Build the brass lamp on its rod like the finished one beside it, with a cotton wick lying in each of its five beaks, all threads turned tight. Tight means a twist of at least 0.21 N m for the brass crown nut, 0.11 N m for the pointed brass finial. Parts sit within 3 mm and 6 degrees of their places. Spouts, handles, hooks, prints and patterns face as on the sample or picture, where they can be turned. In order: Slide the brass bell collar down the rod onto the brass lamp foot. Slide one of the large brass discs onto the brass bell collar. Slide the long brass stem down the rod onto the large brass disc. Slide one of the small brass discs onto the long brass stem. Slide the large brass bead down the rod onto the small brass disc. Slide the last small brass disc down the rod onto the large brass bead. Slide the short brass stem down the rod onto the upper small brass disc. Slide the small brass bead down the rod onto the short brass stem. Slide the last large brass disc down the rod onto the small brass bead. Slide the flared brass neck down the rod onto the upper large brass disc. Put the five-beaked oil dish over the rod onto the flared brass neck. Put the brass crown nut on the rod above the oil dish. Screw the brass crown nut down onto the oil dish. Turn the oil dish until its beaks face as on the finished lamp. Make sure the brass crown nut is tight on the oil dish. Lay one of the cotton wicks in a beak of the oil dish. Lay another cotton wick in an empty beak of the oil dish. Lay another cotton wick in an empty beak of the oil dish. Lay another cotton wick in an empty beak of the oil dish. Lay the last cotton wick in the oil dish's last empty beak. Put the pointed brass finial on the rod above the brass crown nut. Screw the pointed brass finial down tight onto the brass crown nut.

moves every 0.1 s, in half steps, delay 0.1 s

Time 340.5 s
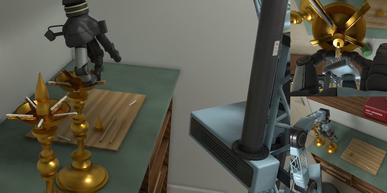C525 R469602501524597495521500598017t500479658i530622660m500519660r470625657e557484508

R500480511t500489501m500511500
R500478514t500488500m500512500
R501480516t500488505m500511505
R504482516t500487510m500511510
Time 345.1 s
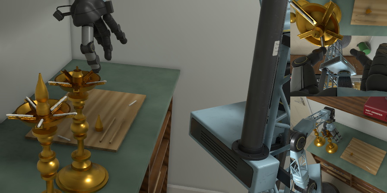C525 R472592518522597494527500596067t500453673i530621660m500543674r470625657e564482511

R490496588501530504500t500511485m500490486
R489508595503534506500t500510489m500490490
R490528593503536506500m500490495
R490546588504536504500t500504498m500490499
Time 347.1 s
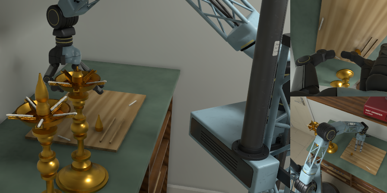C525 R429655590501600495600499500015t500479657i530624657m500517659r470624658e508523537

R430558548507532502500r500501499
R437554544506530503500
R449544536506524503500
R460532528504518501500
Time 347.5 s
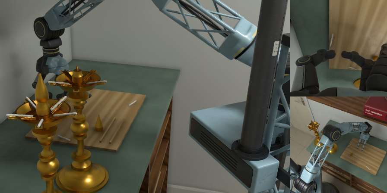C525 R416666600501600499597499478016t500479658i530625657m500518660r470625657e497540540

R473520515503512503500
R484514510501506501500
R493504504501502501500
hold
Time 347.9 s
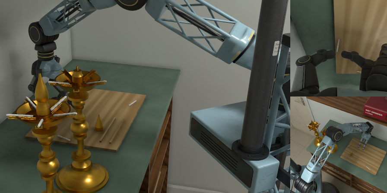C525 R412670602500600500596500472016t500479658i530625657m500518660r470625657e494546541

R500500500
hold
R500500500
hold
hold
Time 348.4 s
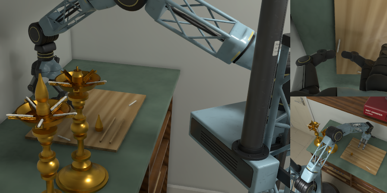C525 R412670602500600500596500472016t500479658i530625657m500518660r470625657e494546541

R500506500
R500516500500502500500
R500530500
R501540501
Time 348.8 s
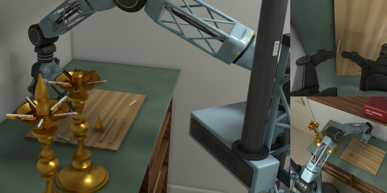C525 R412673602500600500596500471016t500479658i530625657m500518660r470625657e493548542

R501542501
R501536499
R499524499
R500514500
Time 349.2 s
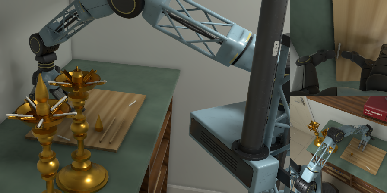C525 R412680602500600500596500471016t500479658i530625657m500518660r470625657e492552542

R501510501
R501508499
hold
hold
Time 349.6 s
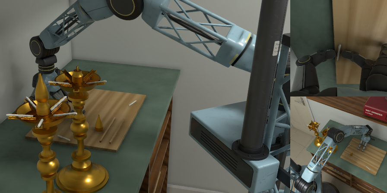C525 R412682602500600500596500471016t500479658i530625657m500518660r470625657e491553543

hold
Rt500502500m500499500
Rt500505500m500495500
hold
Rt500504500m500495500
Rt500504500m500495500
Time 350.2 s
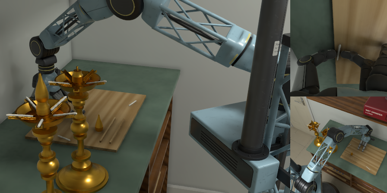C525 R412682602500600500596500471008t500483658i530625657m500514660r470625657e491553543

Rm500495500
Rt500504500m500495500
Rt500504500m500496500
Rt500504500
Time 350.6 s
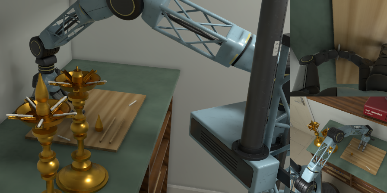C525 R412682602500600500596500471000t500486658i530625657m500509660r470625657e491553543

Rt500500499
Rt500501498i500496504m500495497r500497503
Rt500502498i500493506r500493506
Rt500503498i500493506m500494497r500493506
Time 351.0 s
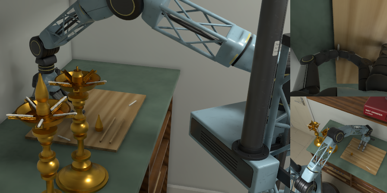C525 R412682602500600500596500471000t500486658i530623658m500508660r470623658e491553543

Ri500492506r500492506
R501496501i500492506r500492506
R500492500i500492506r500492506
R500480500i500492506r500492506
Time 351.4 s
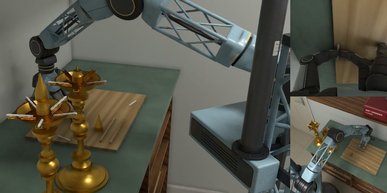C525 R412681602500600500596500471000t500486658i530615665m500508660r470615665e491553543

R501468499i500492505r500492505
R510452490501496501500
R522442476503492500500
R537438455503486500500i500496502r500496502
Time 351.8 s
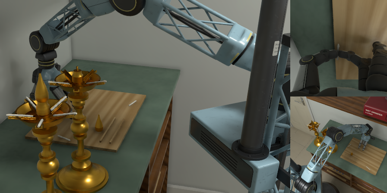C525 R413676601500600500596500472000t500486658i530607671m500508660r470607671e493548541

R550440440504480499500i500495502r500495502
R556438432506478500500
R558438430507476499500i500497502r500497502
R559438429506476497500
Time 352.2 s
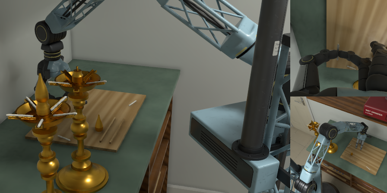C525 R424661588498600504599502487000t500486658i530601673m500508660r470601673e504525528

R559438429506478497500
R559438429506478497500
R558438430506476497500
R553436429504476499500
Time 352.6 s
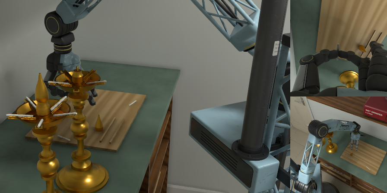C525 R435650575498600508600502502000t500486658i530601674m500508660r470601674e515512519

R548432429504476499500
R539428426506476497500
R532426424506476497500
R522422425504476499500
